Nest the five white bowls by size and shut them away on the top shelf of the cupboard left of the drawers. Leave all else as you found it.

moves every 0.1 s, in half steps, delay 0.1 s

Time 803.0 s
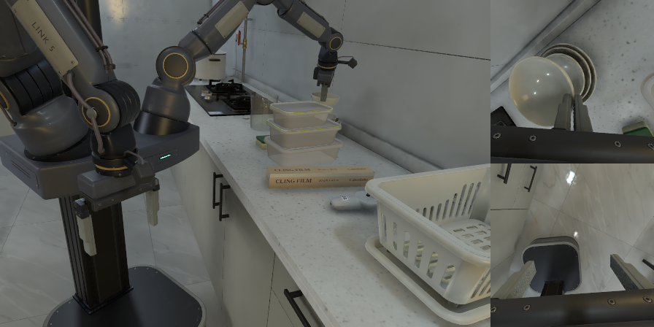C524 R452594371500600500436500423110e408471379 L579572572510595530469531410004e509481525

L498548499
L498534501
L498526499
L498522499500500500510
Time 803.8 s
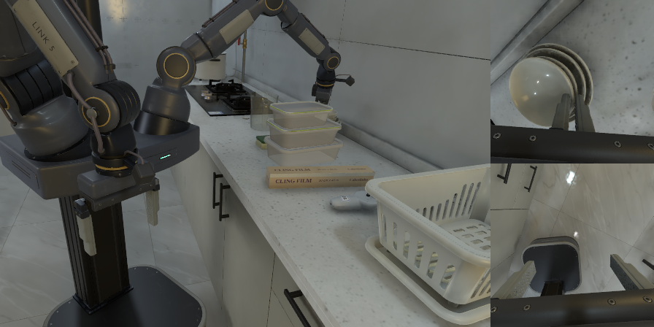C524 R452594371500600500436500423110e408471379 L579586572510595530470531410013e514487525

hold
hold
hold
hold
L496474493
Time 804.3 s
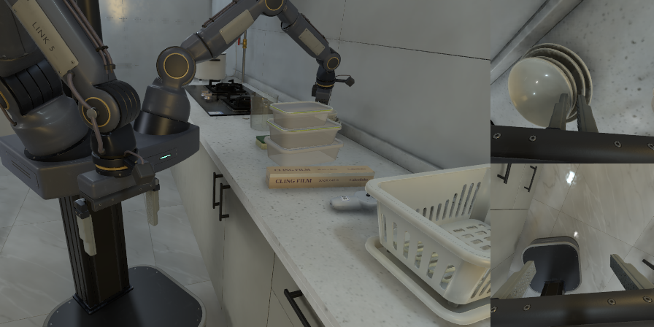C524 R452594371500600500436500423110e408471379 L579587572510595530469531410013e514488525

L492450483501502498513
L493428467501506498500
L495422451500510500500
L506436429499520502500
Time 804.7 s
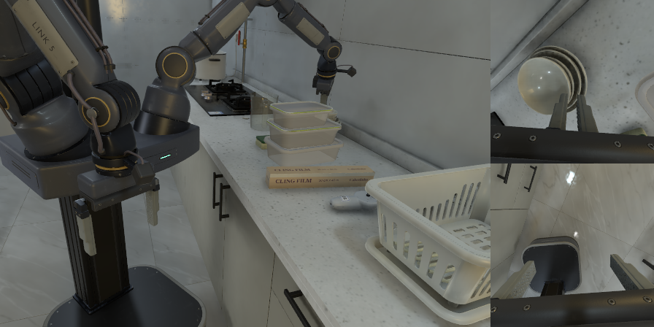C524 R452594371500600500436500423110e408471379 L578575566511595529467532411013e510482523

L515458411499530502500
L521472400498536501500
L523474400498538499500
L522476402500538500500
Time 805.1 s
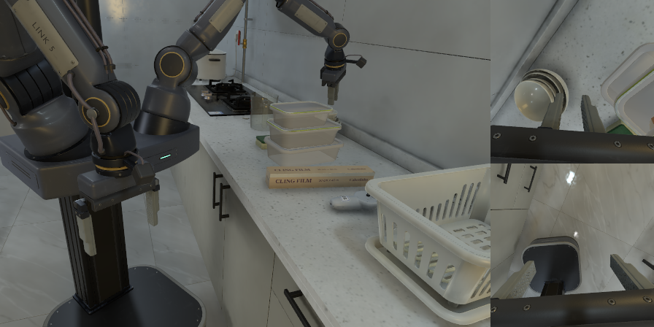C524 R452594371500600500436500423110e408471379 L583567547517595525447530421026e505475519

L521480400500536500500
L520482402500536500500
L521484398498538501500
L521490400498538501500
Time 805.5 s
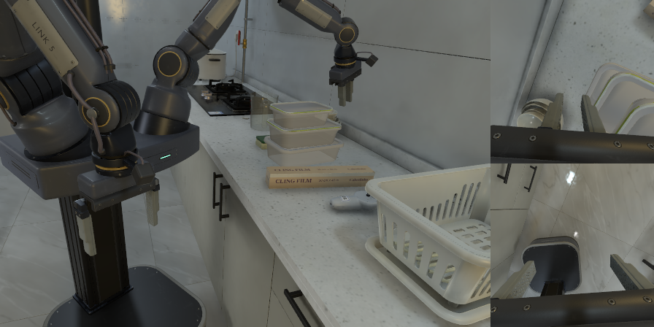C524 R452594371500600500436500423110e408471379 L588563526523595520427530438026e503473515

L521496400498538499500
L521502400500538500500
L520504402500536500500
L521510400499538502500
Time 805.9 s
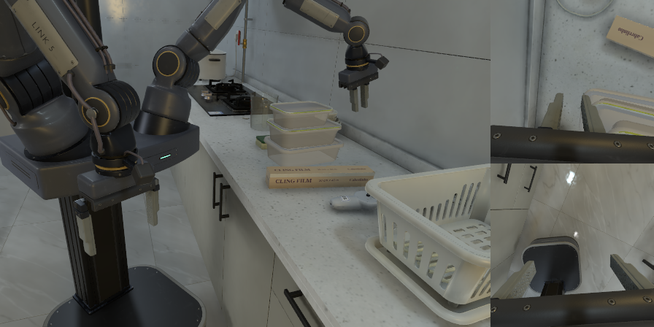C524 R452594371500600500436500423110e408471379 L593563504527596512413529461026e506474510

L519514404500536500500
L518520401498536499500
L518522401498538499500
L519524404500538500500
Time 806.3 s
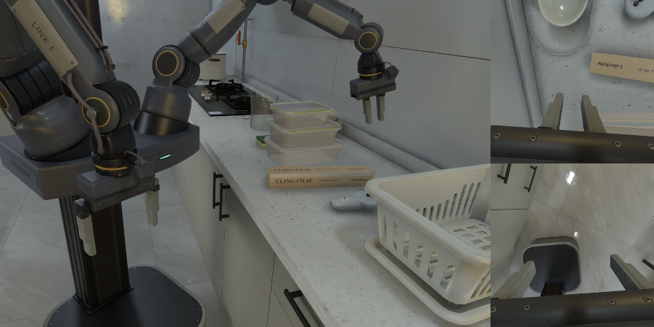C524 R452594371500600500436500423110e408471379 L598566482528596504405529487026e511479504

L519526404500536500500
L518526401498536501500
L516526409498534501500
L514522423500530500500
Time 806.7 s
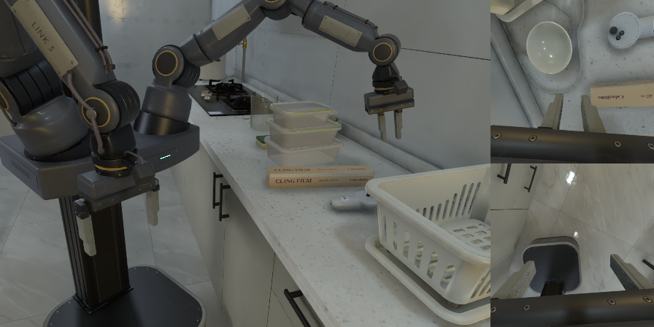C524 R452594371500600500436500423110e408471380 L603572461527596496405527513026e519488497

L509516440501524498500
L503506468
L501500490498504499500
hold
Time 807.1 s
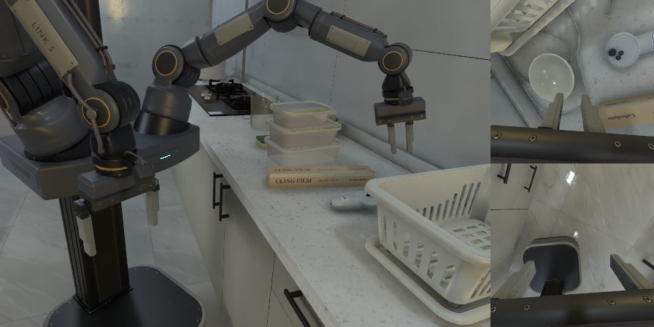C524 R452594371500600500436500423110e408471380 L605576450527596492408528526026e523496491

hold
hold
hold
L502518501
L506542500
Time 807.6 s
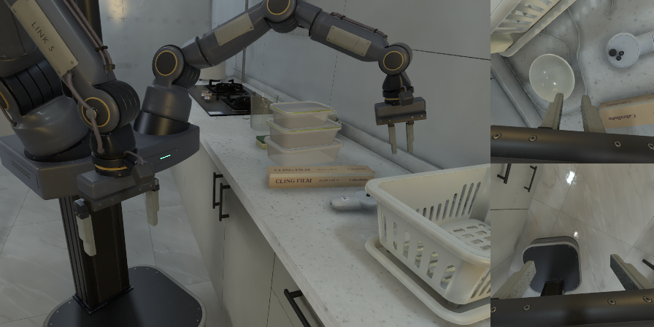C524 R452594371500600500436500423110e408471380 L605576451526596492408528526026e523496491

L511562499
L513566498502498499500
L511558497
L509544496
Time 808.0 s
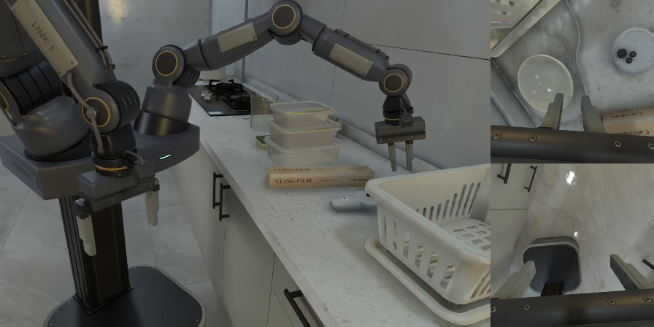C524 R452594371500600500436500423110e408471380 L608590450526596493407527526026e527504488

L506534500
L504526499498500499474
L502516499
L501506498
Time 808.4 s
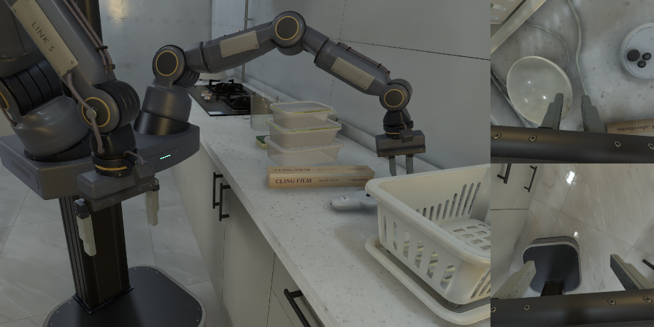C524 R452594371500600500436500423110e408470380 L610597450526596493407527526026e529510487

L498500499
hold
hold
hold
hold
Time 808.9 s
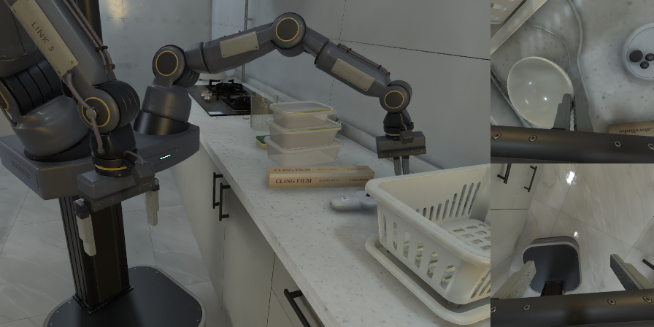C524 R452594371500600500436500423110e408471380 L610597449527596492408528526005e529511487

L498474501
L498446501
L497414503
L494402515501496498500
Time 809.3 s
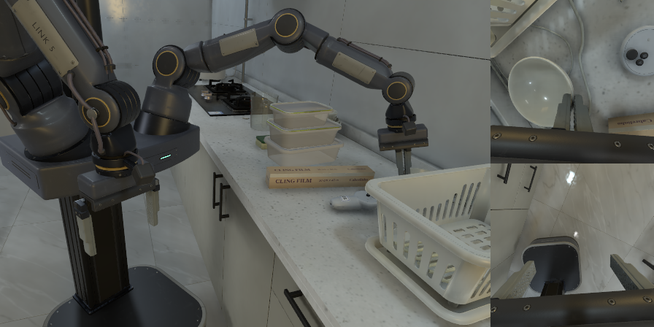C524 R452594371500600500436500423110e408471380 L610590450526596493407527526005e528508487

L489410547501484498500
L481434580501472498500
L476462599500464500500
L473478607500462500500
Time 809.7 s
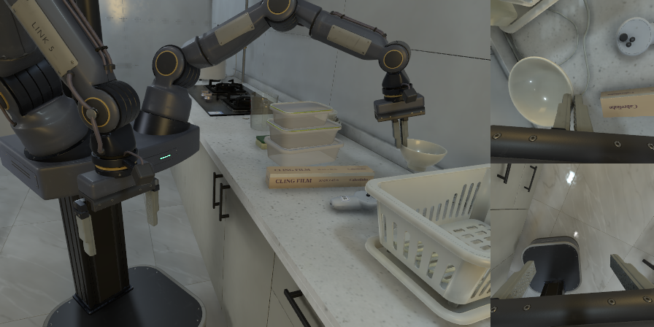C524 R452594371500600500436500423110e408470380 L607574462528596497405528512005e523495493

L473486609501462498500
L472486611501462498500
L473488609500462500500
L473488607500462500500
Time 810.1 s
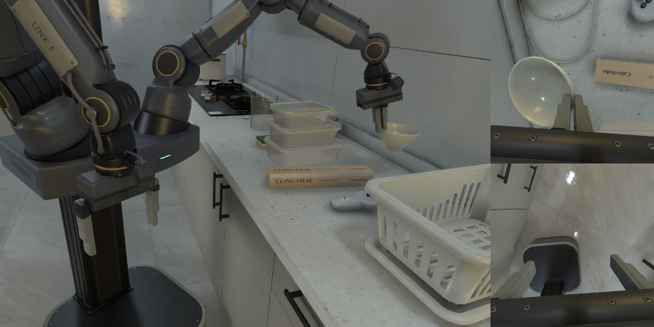C524 R452594371500600500436500423110e408471380 L601571485528596505405529485005e516485502

L473488607502462499500
L473486607501462498500
L470486610501462498500
L470486610500462500500
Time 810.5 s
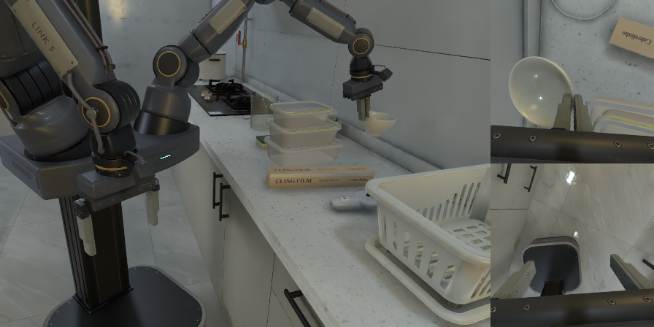C524 R452594371500600500436500423110e408471379 L596569508526596513414529458005e511479509

L472486604502462501500
L471486606502462499500
L472486604502464499500
L471486606502462499500
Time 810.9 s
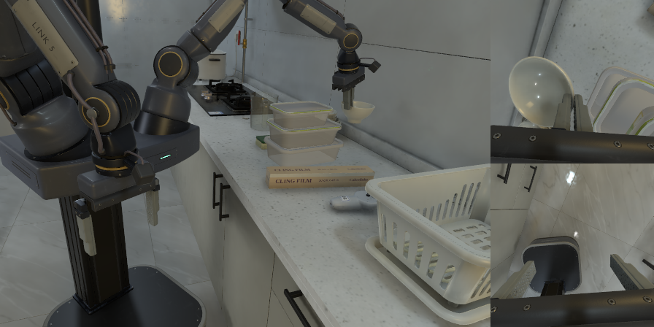C524 R452594371500600500436500423110e408471379 L590567531521596520429529436005e507476515

L470486610502462499500
L471486608501462498500
L471486606501462498500
L471488602502462499500
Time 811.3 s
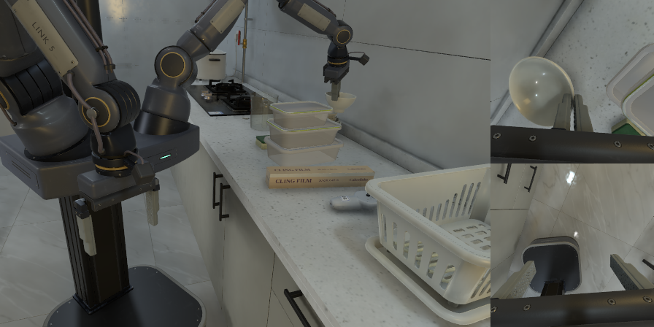C524 R452594371500600500436500423110e408471379 L584565555515595526451530418005e506476520

L474490582502470499500
L479490565502478499500
L488492536500488500500
hold
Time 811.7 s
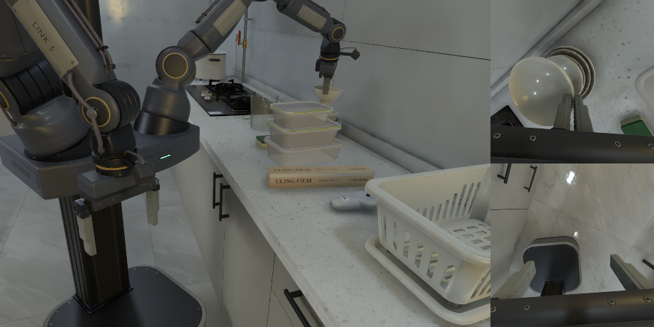C524 R452594371500600500436500423110e408471379 L579563571510595529468531410005e506478524

L498496499502500499500
L499496498502500499500
hold
L498500501
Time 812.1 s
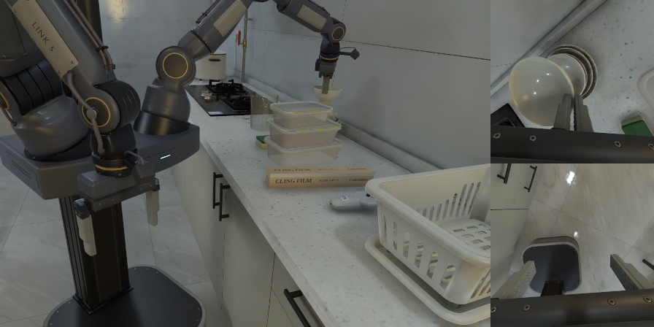C524 R452594371500600500436500423110e408471379 L579563572509595529469531410005e507479524

L498516501
L498534501
L498548501
L496556501
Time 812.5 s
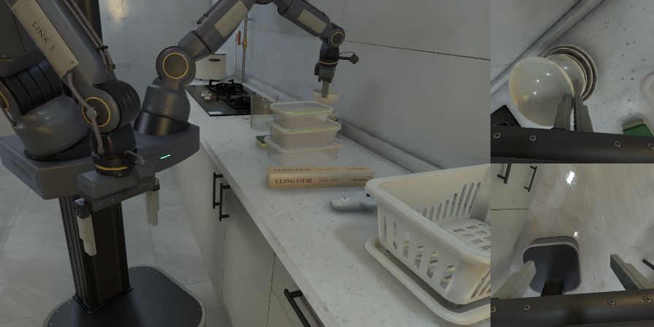C524 R452594371500600500436500423110e408471379 L579569572509595530469531410005e508480524

L498548499501502498500
L498536499
L496526499
L496522499500500500510
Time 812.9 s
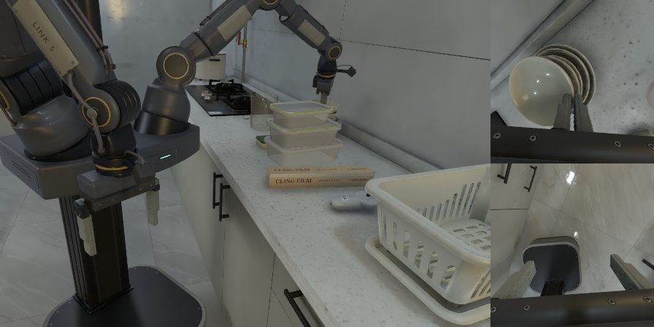C524 R452594371500600500436500423110e408471379 L579579572510595529469531410005e511484525

L498512499500500500508
hold
L498500499
hold
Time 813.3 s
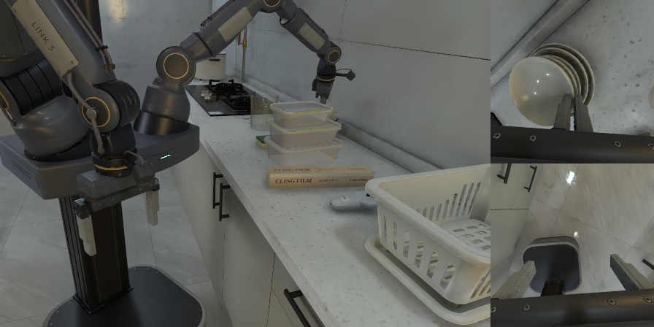C524 R452594371500600500436500423110e408471379 L579581572510595529469531410010e513485525

hold
hold
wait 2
L496474493
L491450487500498500503
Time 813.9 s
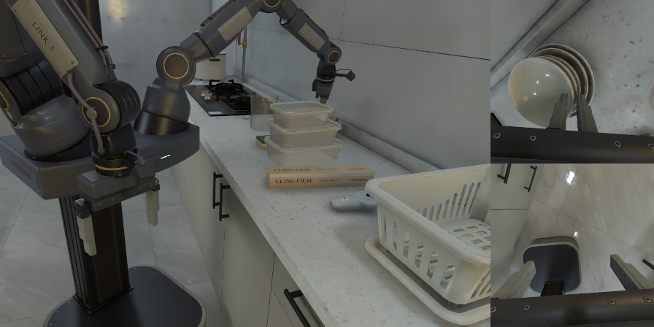C524 R452594371500600500436500423110e408471379 L579581572510595529469531410013e513485525

L485432485496492499500
L481430488492486500500
L478452504487478501500
L478490519484472499500
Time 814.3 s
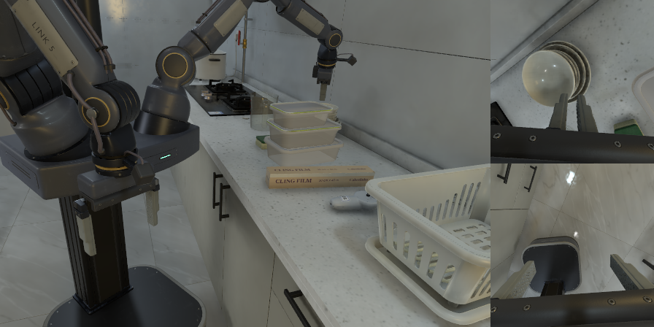C524 R452594371500600500436500423110e408471379 L576568569508596526476528407013e507479524

L478508527481468501500
L478508527481468501500
L478508527481468501500
L478508525482468499500
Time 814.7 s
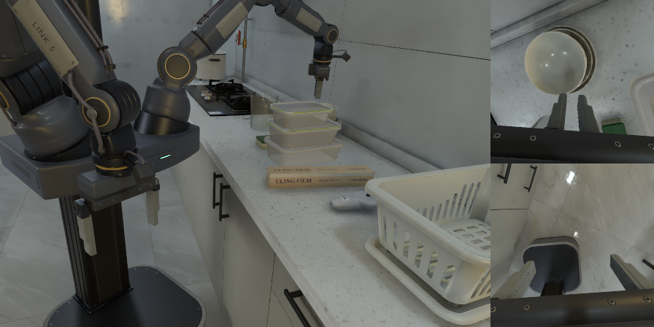C524 R452594371500600500436500423110e408471379 L572569575503599514498514401016e507481528

L480508525482468497500
L480508527482470497500
L480508527480470496500
L482506528481468494500
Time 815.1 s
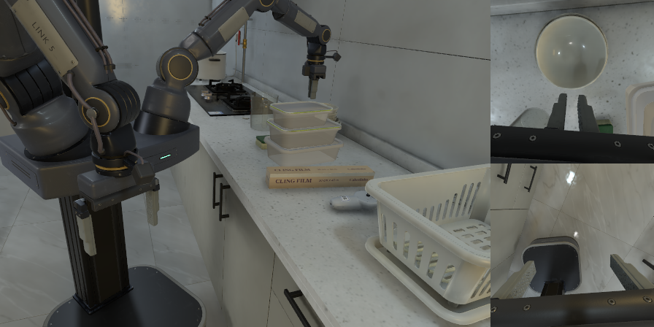C524 R452594371500600500436500423110e408471379 L568571581503600501522500402016e508485534

L482506526483468495500
L482508526483470493500
L482508528484468491500
L483506529484468491500
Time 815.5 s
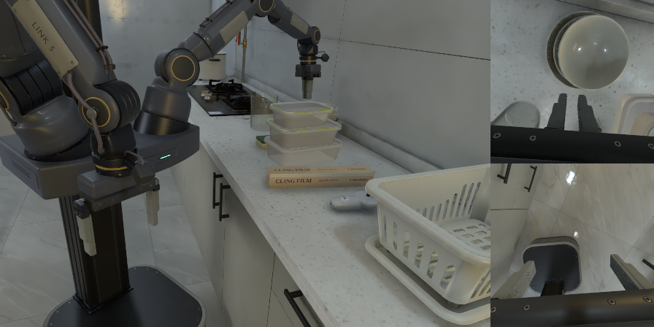C524 R452594371500600500436500423110e408471379 L565573586509599489544486411016e507488541

L483506529484468489500
L483506529485470487500
L483504529485470487500
L485506529484468489500
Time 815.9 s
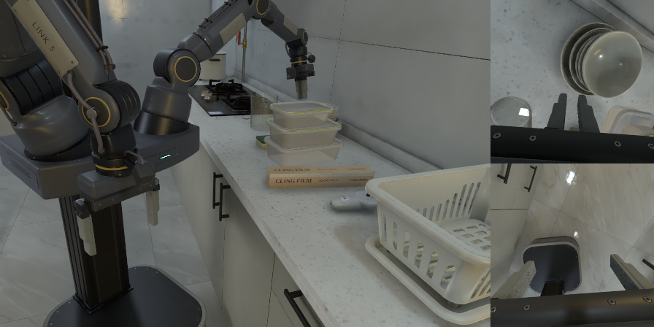C524 R452594371500600500436500423110e408471379 L562575593521596481562472426016e504489546

L485506529484468489500
L486506527487470488500
L487504523488476490500
L489502518492482493500
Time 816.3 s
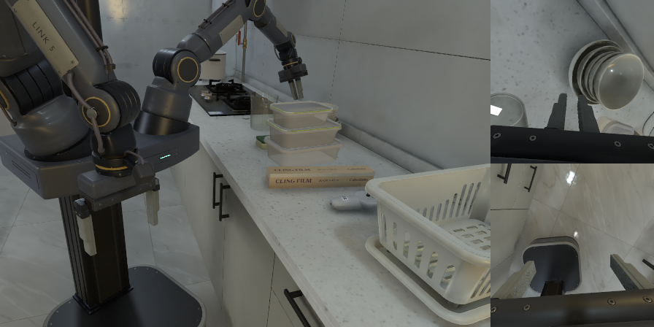C524 R452594371500600500436500423110e408471379 L559577599533591477574460446016e501491551

L493500510495490494500
L495498503499496498500
hold
hold
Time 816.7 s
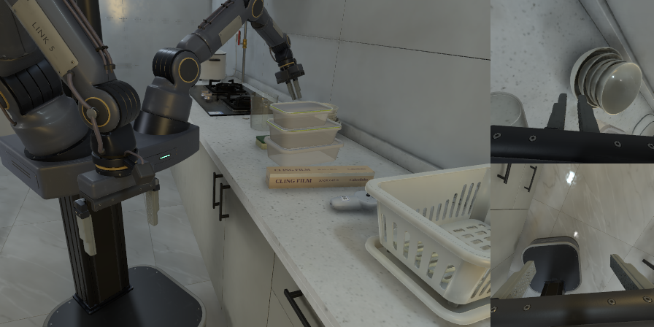C524 R452594371500600500436500423110e408471379 L558577601537590476576456452016e499492553

L507518496
L515540490
L523558486
L525560484
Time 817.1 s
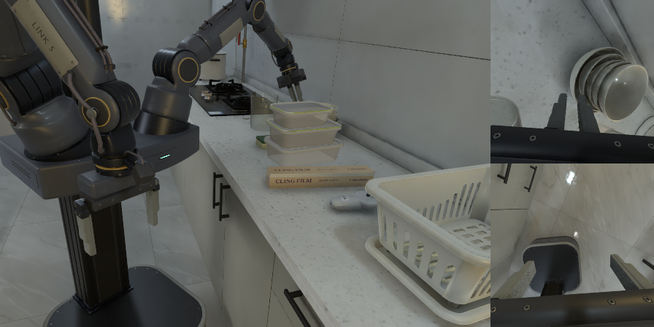C524 R452594371500600500436500423110e408471379 L561583599537590476576456452016e501494554

L521554485501500498500
L515538490
L511522491
L511512491
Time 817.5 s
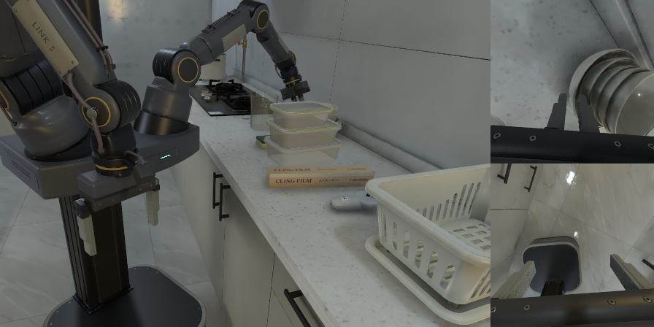C524 R452594371500600500436500423110e408471379 L566594597537590476576456452016e505500555

L508510494
L506516493
L507524492
L509526492
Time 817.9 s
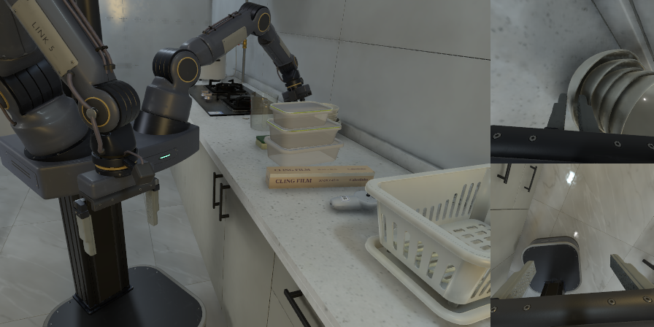C524 R452594371500600500436500423110e408471379 L567597596537590477576456452015e506502555

L510528493
L509528490
L506520493
L504514495500500500485
